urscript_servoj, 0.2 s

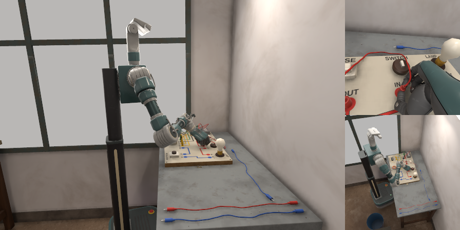R joints 15 33 -53 112 -9 -86 111, 466 -103 834, 25 23 -94, 66 -75 0, 1, tips 19 35 106, 18 58 108, 7 45 63, -10 43 56, -22 41 51. Torso joints 789. Base. Camera -75 -1246 1323, 27 94 -22, 96 -28 -2
servoj([0.2660, 0.5752, -0.9295, 1.9625, -0.1566, -1.5087, 1.9427])
rq_move(252)
set_thumb([0.019, 0.035, 0.106])
set_index([0.018, 0.058, 0.108])
set_middle([0.007, 0.045, 0.063])
set_ring([-0.010, 0.043, 0.056])
set_little([-0.022, 0.041, 0.051])
set_torso([0.789])
set_base([0.000, 0.000, 0.0000])

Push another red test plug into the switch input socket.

servoj([0.2642, 0.5780, -0.9262, 1.9699, -0.1539, -1.5116, 1.9419])
rq_move(247)
set_thumb([0.018, 0.030, 0.106])
set_index([0.018, 0.063, 0.107])
set_middle([0.007, 0.044, 0.072])
set_ring([-0.010, 0.041, 0.064])
set_little([-0.021, 0.040, 0.056])
set_base([0.000, 0.000, -0.0003])
